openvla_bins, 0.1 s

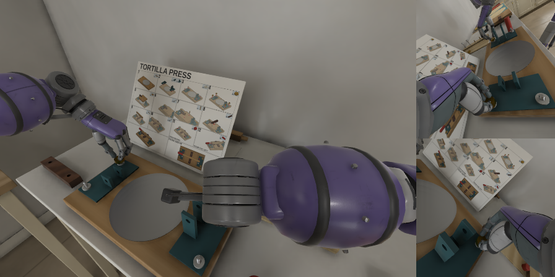R 36 157 423, 0 81 59, 23 -58 78, 11, tips 15 33 125, 24 59 125, 6 60 125, -10 40 66. L -273 49 570, 0 81 59, -99 -6 9, 11, tips 15 -33 125, 24 -58 125, 6 -60 125, -10 -40 66. Base. Camera 446, 0 -81 -59

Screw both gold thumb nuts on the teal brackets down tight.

128 127 127 128 95 104 31 128 128 128 128 128 128 128 128 128 128 128 128 128 127 127 128 96 106 33 128 128 128 128 128 128 128 128 128 128 128 128 128 128 128
